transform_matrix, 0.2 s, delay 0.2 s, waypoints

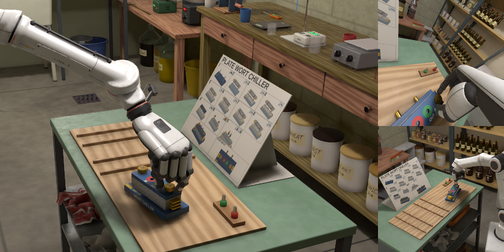R 516 -424 97, -1 1 -100, 22 -98 -1, 15, tips 16 41 177, 27 92 178, 9 63 99, -14 58 89, -31 58 80. Base. Camera -363 -1322 806, 66 63 -40, 70 -72 3
matrix: 0.976 0.216 -0.009 0.516 0.216 -0.976 0.006 -0.424 -0.007 -0.007 -1.000 0.097; gripper: 0.015; thumb: 0.016 0.041 0.177; index: 0.027 0.092 0.178; middle: 0.009 0.063 0.099; ring: -0.014 0.058 0.089; little: -0.031 0.058 0.080
base: 0.000 0.000 0.000

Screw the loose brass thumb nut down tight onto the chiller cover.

matrix: 0.974 0.225 -0.008 0.516 0.225 -0.974 0.001 -0.423 -0.008 -0.003 -1.000 0.098; gripper: 0.000; thumb: 0.007 0.057 0.176; index: 0.037 0.076 0.177; ring: -0.014 0.058 0.088; little: -0.030 0.058 0.080
